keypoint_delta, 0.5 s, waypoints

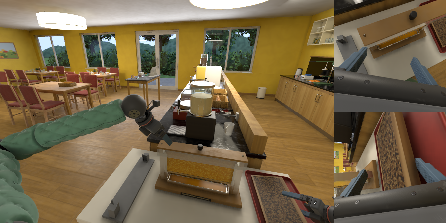R 586 654 494, -37 51 78, 64 74 -18, 110. L -27 348 574, 44 82 36, 64 0 -77, 100. Camera 1488, 0 37 93, 100 0 0

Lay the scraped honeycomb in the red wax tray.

R527468489 L500500500
